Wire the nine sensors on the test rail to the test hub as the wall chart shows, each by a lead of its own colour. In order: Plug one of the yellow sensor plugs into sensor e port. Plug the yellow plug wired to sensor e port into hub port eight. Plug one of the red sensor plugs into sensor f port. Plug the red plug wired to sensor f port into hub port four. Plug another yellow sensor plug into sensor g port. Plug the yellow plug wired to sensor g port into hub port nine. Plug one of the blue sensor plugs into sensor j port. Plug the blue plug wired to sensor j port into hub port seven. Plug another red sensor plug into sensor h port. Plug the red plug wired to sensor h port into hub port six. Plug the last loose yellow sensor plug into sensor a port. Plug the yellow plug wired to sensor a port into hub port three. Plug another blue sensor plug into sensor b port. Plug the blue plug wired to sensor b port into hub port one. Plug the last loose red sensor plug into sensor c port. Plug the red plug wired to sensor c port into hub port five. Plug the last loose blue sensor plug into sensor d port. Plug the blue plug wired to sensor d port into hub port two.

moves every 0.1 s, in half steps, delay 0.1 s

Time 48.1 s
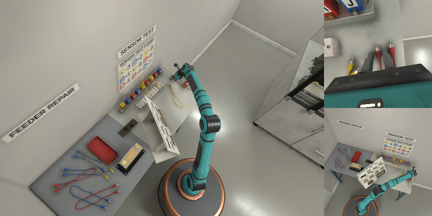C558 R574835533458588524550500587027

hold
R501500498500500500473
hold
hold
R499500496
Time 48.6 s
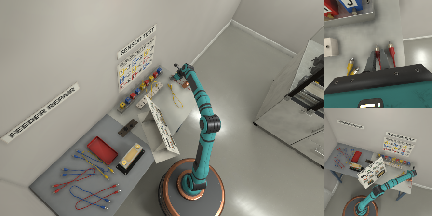C558 R575835533458587524550500587013

hold
hold
R499480496502500501500
R499458496506500500500
R501418496515494502500
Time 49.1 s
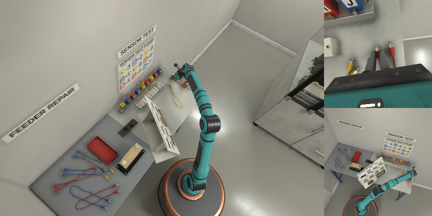C558 R574835533458587524550500587013

R502384493523488502500
R502354493533476501500
R502336493541464499500
R504322493550450495500
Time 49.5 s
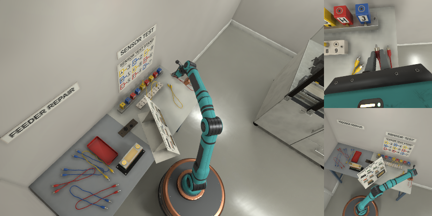C558 R574819532455584531544490589013

R504316493560440492500
R506314490567434488500
R508316490572430485500
R512318492578430481500
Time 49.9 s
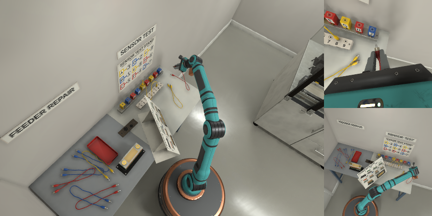C558 R575792532448575540514461591013

R515320494581430478500
R517326493583432476500
R517330493586434473500
R519332493587438470500
